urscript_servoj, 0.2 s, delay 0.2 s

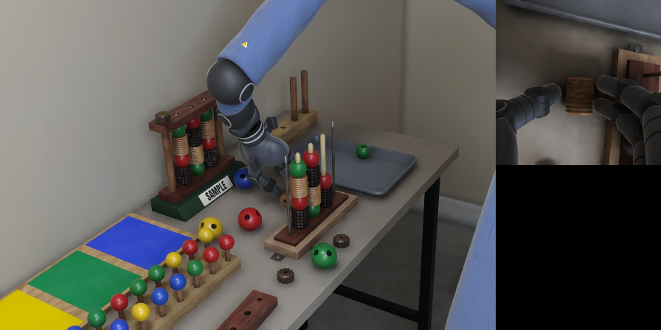R joints 122 4 -136 104 -70 27 -20, 700 -110 36, -9 -45 -89, -96 -19 19, 41, tips 0 -32 177, 15 31 178, -15 31 178. Torso joints 519. Base. Camera -247 945 840, 63 -62 -46, -73 -68 -7
servoj([2.1213, 0.0643, -2.3788, 1.8115, -1.2285, 0.4669, -0.3432])
rq_move(187)
set_thumb([0.000, -0.032, 0.177])
set_index([0.015, 0.031, 0.178])
set_middle([-0.015, 0.031, 0.178])
set_torso([0.519])
set_base([0.000, 0.000, 0.0000])

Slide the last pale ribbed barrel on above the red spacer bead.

servoj([2.1064, 0.0643, -2.3797, 1.8134, -1.2227, 0.4523, -0.3329])
rq_move(186)
set_base([0.000, 0.000, -0.0001])
